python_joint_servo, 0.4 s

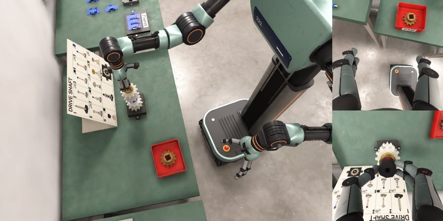R joints 47 -6 57 -4 -103 -78, 642 -184 264, 1 0 -100, 14 99 0, 34, tips 0 -27 145, 12 23 146, -12 24 146. L joints -40 24 138 9 -67 109, 331 280 203, 50 0 -87, 0 -100 0, 126, tips 0 75 145, 12 -74 147, -12 -74 147. Torso joints 858. Base. Camera 578 391 1155, -7 -39 -92, -94 32 -7
right.servo_j([0.825, -0.103, 0.988, -0.072, -1.806, -1.370])
right.gripper.move(0.034)
right.move_thumb(0.000, -0.027, 0.145)
right.move_index(0.012, 0.023, 0.146)
right.move_middle(-0.012, 0.024, 0.146)
left.servo_j([-0.690, 0.417, 2.415, 0.155, -1.176, 1.903])
left.gripper.move(0.126)
left.move_thumb(0.000, 0.075, 0.145)
left.move_index(0.012, -0.074, 0.147)
left.move_middle(-0.012, -0.074, 0.147)
torso.move(0.858)
base.move(0.000, 0.000, 0.000)

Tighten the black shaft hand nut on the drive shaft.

right.servo_j([0.830, -0.103, 0.977, -0.071, -1.806, -0.513])
right.gripper.move(0.019)
right.move_thumb(0.000, -0.016, 0.142)
right.move_index(0.012, 0.017, 0.144)
right.move_middle(-0.012, 0.017, 0.144)
left.servo_j([-0.691, 0.418, 2.415, 0.155, -1.176, 1.904])
